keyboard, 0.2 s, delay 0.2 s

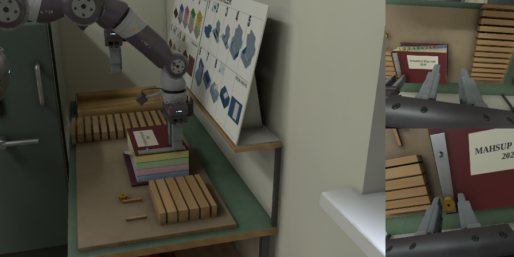R -56 509 1173, 0 100 -1, -27 1 96, 31. L -233 336 1345, 0 100 0, -10 0 100, 36. Base. Camera 1391, -1 37 93, 100 2 0

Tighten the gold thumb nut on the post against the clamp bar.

R> e7 x10
